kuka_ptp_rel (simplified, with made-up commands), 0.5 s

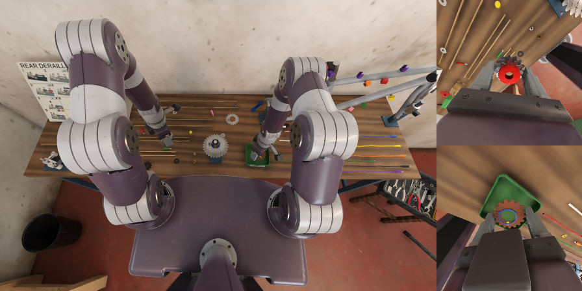R joints -3 47 38 100 -2 -4 -39, 353 -171 833, 0 0 -100, 70 -71 0, 69. L joints 11 24 36 111 1 10 111, 354 244 951, 0 0 -100, -84 -54 0, 61. Torso joints 816. Base. Camera 3 4 1669, 41 2 -91, 5 -100 0

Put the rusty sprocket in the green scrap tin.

R: PTP_REL {A1 -0.24, A2 3.46, A3 0.21, A4 -3.01, A5 0.40, A6 -0.65, A7 -0.16}
R: GRIP(59.1)
L: GRIP(51.2)
